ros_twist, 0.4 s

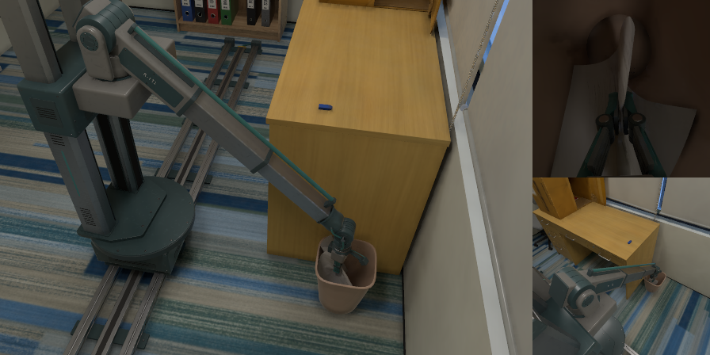R 825 -27 191, 1 0 -100, -29 -96 0, 2. Base. Camera 804 -1091 1674, -17 69 -70, 97 25 1

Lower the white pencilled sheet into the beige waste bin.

twist: {linear: {x: -0.011, y: 0.001, z: -0.051}, angular: {x: -0.01, y: 0.02, z: 0.00}}
gripper: {position: 0.000}
cmd_vel: {linear: {x: 0.000, y: 0.000}, angular: {z: 0.000}}
